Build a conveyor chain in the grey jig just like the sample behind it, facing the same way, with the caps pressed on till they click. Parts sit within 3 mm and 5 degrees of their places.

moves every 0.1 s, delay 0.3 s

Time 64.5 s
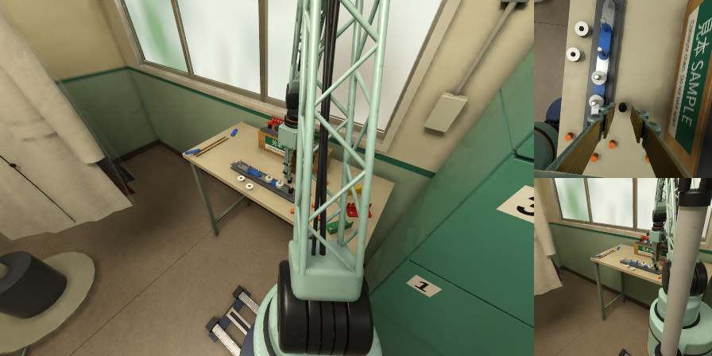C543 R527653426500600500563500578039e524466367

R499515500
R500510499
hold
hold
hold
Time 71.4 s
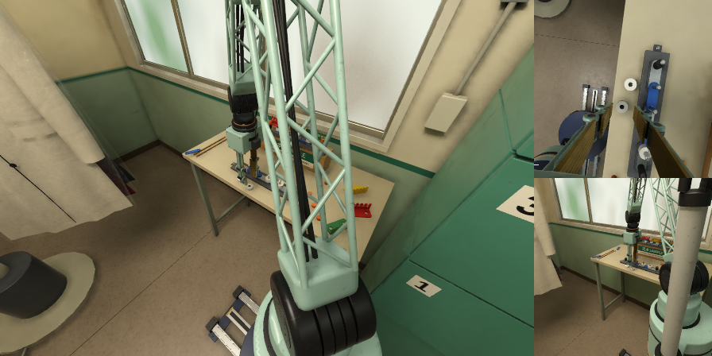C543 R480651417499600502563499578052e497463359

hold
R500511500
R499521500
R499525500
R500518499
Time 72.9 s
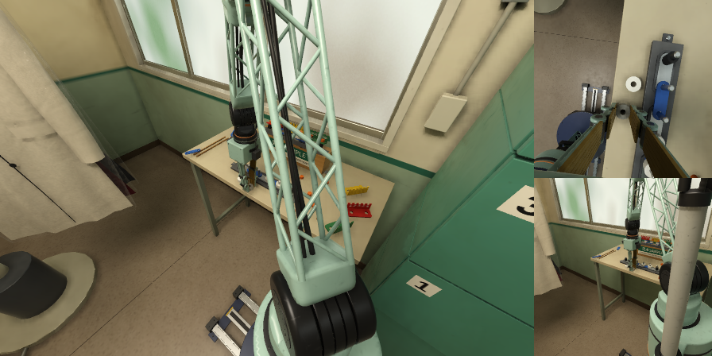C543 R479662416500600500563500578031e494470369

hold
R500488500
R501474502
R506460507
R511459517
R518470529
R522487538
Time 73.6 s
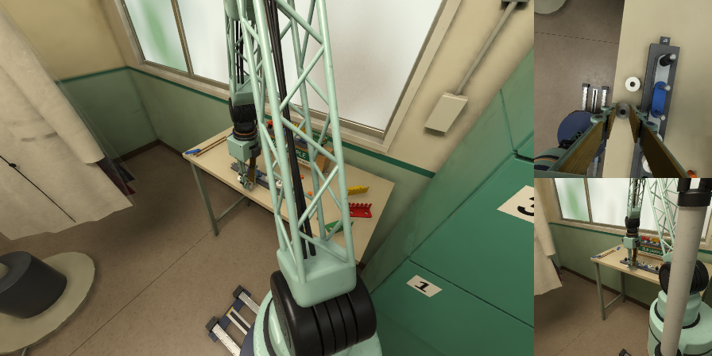C543 R480657417500600500563500578031e495467365

R521502535
R515506523
R507505512
hold
hold
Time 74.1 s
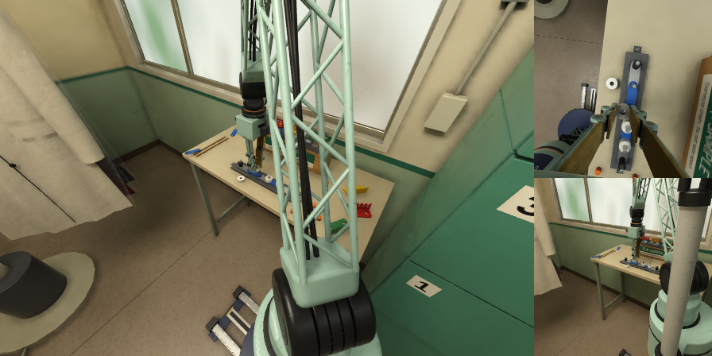C543 R488645430499600498563502578031e503465363

hold
R501504500
R501507500
R501508500
R500509500
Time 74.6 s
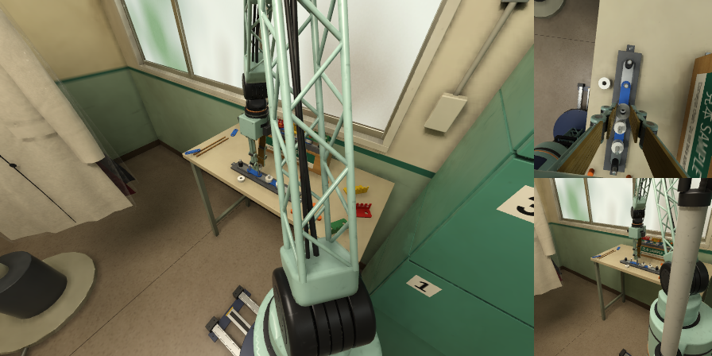C543 R490646433500600500563500578031e503466365

R500516501
R500524501
R500520500
R500510500
hold
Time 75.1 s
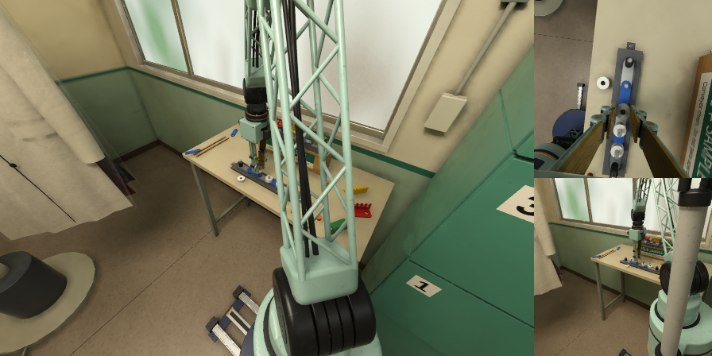C543 R490651433500600500563500578031e503468369

hold
hold
R500501500500500500515
R500501500500500500514
hold
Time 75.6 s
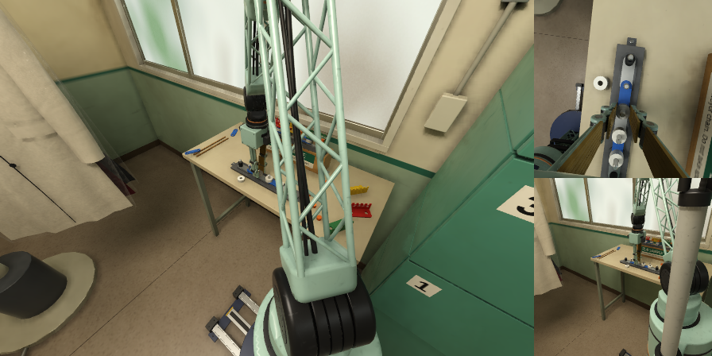C543 R490657433500600500563500578031e502471373

hold
hold
hold
R500488500
R500476500500501500500
R499472499500506500500
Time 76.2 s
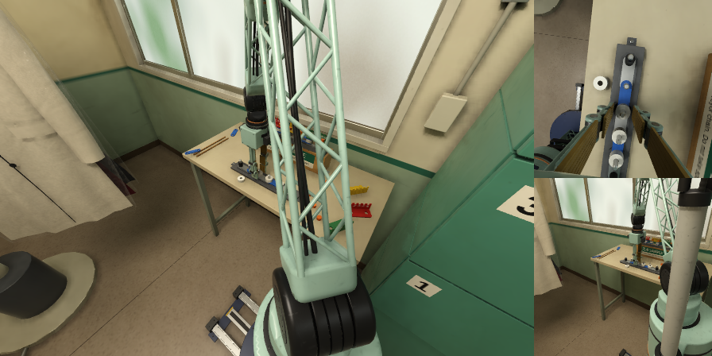C543 R490657433500600500563500578045e502471373

R497479499500512500506
R493486499499516500500
R490490498500518500500
R488495499500519500500
R487497498500519500500
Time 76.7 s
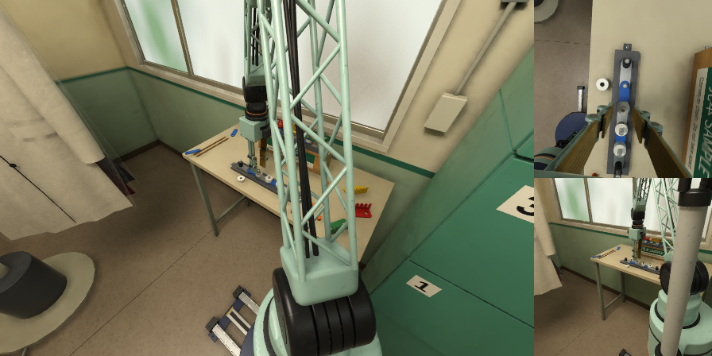C543 R490648433500600500569500572045e503466366

R487498498499518500500
R486499498499518500500
R486499498500519500500
R487500497500519501500
R487501497500518501500
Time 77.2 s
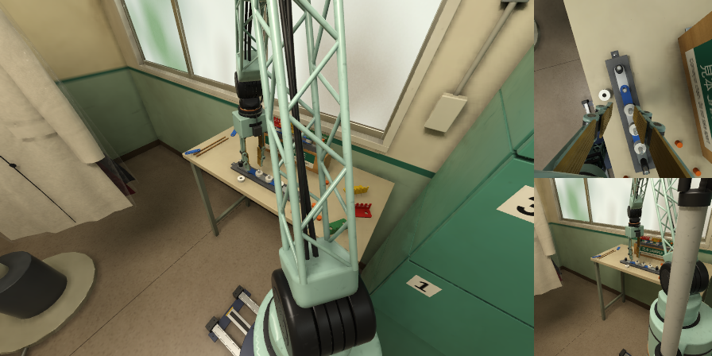C543 R484644432500600500589500545051e500465363

R487502498500518501500
R487502498500518500500
R488503498500518500500
R487505497500518501500
R488508498500519501500
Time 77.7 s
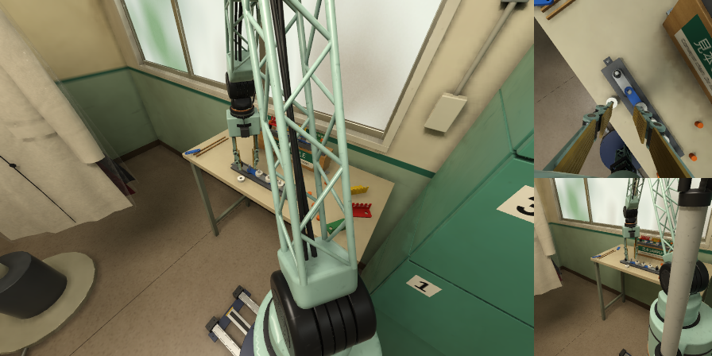C543 R477644431500600500599500512051e496466362

R491509498500519501500
R493511499500518501500
R495511499500518501500
R496511499500517500500
R498509499500513500500
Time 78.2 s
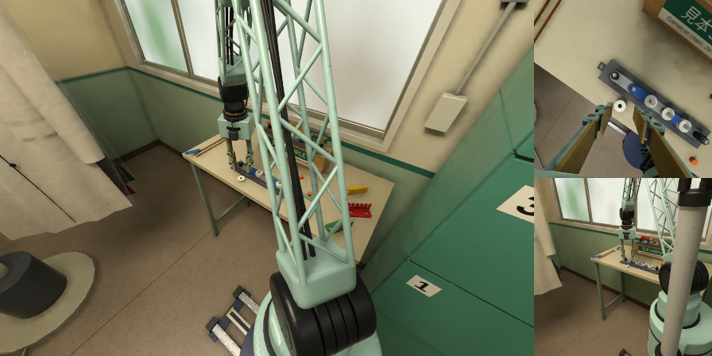C543 R471648430500600500597500478051e492467364

R499507500500509500500
R500504500500505501500
hold
hold
hold
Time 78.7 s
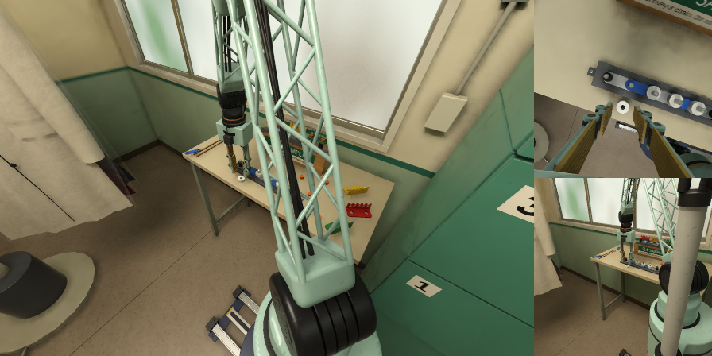C543 R469653430500600500588499453051e490470368

R500505501500503500500
R500510500500507500500
R500515500500511500500
R500516500500512500500
R500516500500508500500
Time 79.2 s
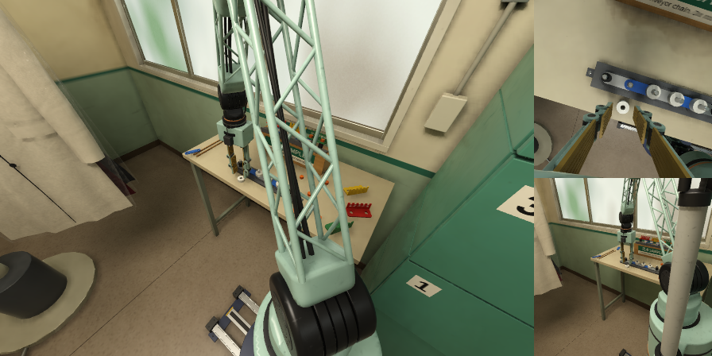C543 R469654430500600500587500450051e490470369

R500514500500504500500
R500508500
hold
hold
R500499500501500500471
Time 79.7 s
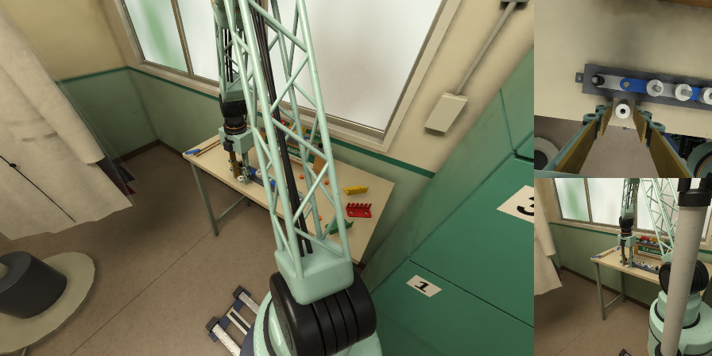C543 R469661430500600499578500437051e488475374

hold
hold
hold
hold
hold
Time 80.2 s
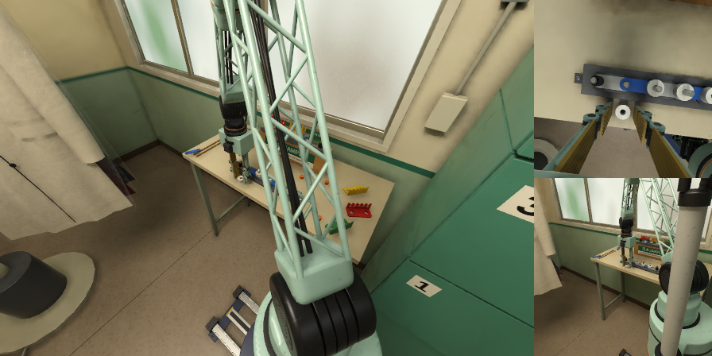C543 R469662430500600500578500437050e488475374

hold
hold
R500489500
R501477501
R504464504
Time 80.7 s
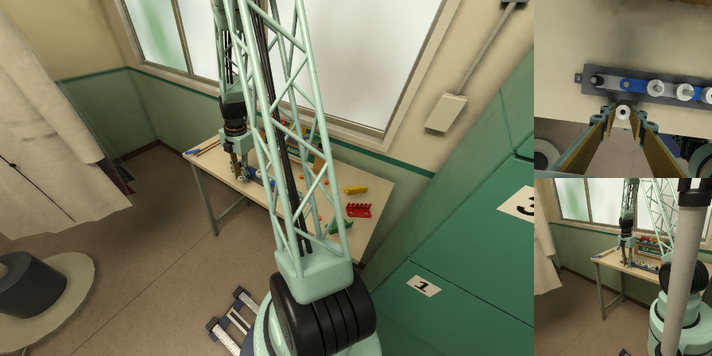C543 R469662430500600500578500437033e488475374

R508461511
R515469521
R521483529
R520498528
R515504519
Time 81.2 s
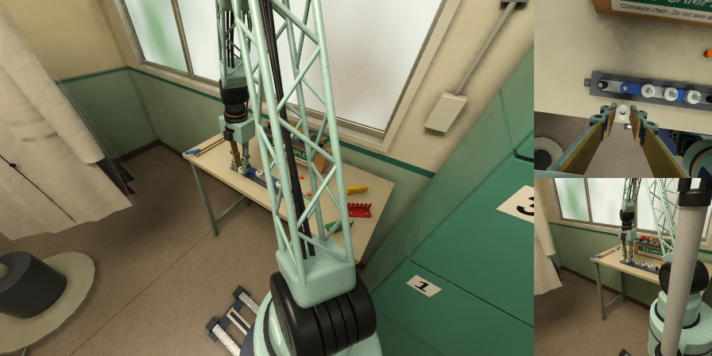C543 R471647433499600501578501437033e492468366

R507505509
R503502503
hold
hold
R500503500
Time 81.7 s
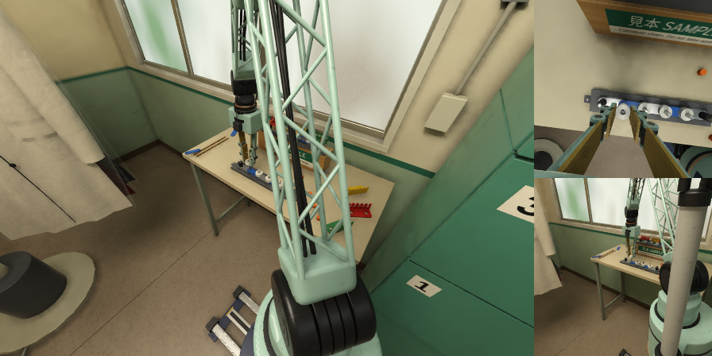C543 R479646442499600499578500437033e497470370

R500506501
R500508501
R500509500
R500517500
R500524500
